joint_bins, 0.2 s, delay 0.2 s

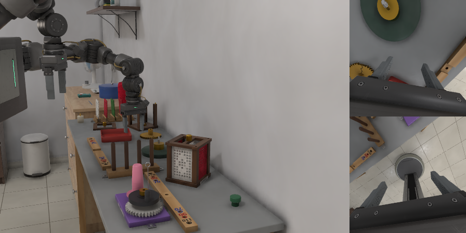R joints 128 7 -85 129 -71 34 -140, 315 -36 348, 0 0 -100, 0 -100 0, 110. L joints 96 55 -111 94 -74 2 72, 505 445 98, 0 0 -100, -84 -54 0, 72. Torso joints 767. Base. Camera 684 -1208 541, 1 97 -23, 100 -1 0

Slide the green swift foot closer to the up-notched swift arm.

128 128 128 128 128 128 129 255 125 104 125 93 129 141 103 167 128 128 128 128
